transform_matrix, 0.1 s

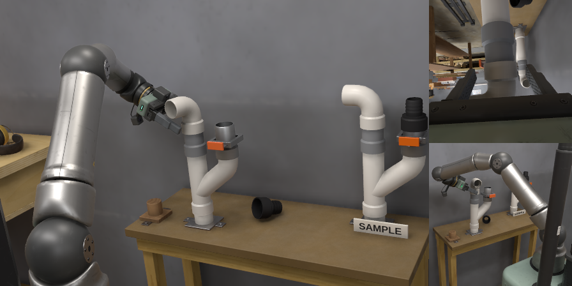R 598 82 1042, 0 -86 -51, 100 -1 1, 82. Base. Camera -580 -723 1431, 81 50 -30, 49 -86 -11
matrix: 0.010 1.000 0.000 0.598 0.508 -0.005 -0.862 0.082 -0.862 0.008 -0.508 1.042; gripper: 0.082
base: 0.000 0.000 0.000

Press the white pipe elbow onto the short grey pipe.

matrix: -0.014 1.000 0.006 0.596 0.510 0.012 -0.860 0.110 -0.860 -0.009 -0.510 1.061; gripper: 0.079
